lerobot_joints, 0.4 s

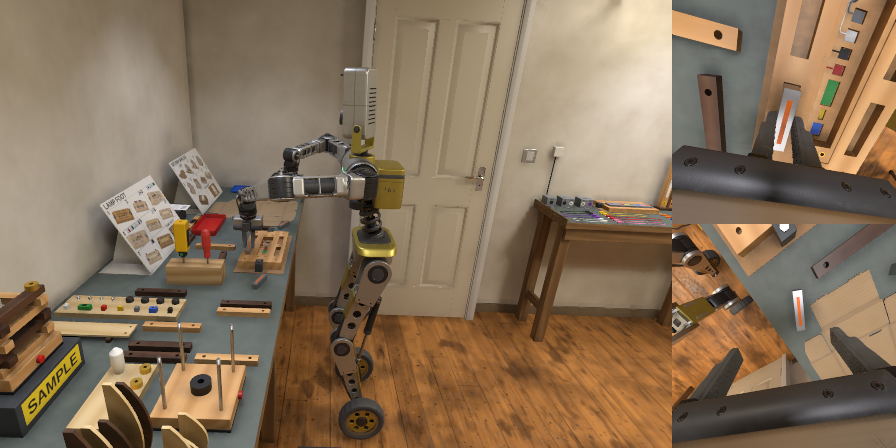R joints 101 73 -103 129 -89 86 -12, 333 -272 152, 0 0 -100, 93 -37 0, 110. L joints 92 21 -111 84 96 -67 -31, 480 74 61, 0 -5 -100, -100 3 0, 19. Torso joints 463. Base. Camera 241 1611 742, -7 -93 -35, -100 5 5
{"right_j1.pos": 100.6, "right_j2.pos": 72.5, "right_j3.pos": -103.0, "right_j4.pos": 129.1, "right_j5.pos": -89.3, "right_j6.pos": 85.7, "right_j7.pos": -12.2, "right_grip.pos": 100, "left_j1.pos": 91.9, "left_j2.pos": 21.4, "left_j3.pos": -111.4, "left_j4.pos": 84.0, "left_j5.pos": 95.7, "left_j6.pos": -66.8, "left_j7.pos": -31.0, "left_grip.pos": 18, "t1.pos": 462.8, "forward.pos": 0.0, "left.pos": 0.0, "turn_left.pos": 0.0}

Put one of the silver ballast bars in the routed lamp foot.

{"right_j1.pos": 100.6, "right_j2.pos": 72.4, "right_j3.pos": -103.0, "right_j4.pos": 129.0, "right_j5.pos": -89.3, "right_j6.pos": 85.7, "right_j7.pos": -12.3, "right_grip.pos": 100, "left_j1.pos": 90.5, "left_j2.pos": 18.3, "left_j3.pos": -112.9, "left_j4.pos": 81.6, "left_j5.pos": 93.8, "left_j6.pos": -67.7, "left_j7.pos": -29.5, "left_grip.pos": 8, "t1.pos": 462.8, "forward.pos": 0.0, "left.pos": 0.1, "turn_left.pos": 0.0}
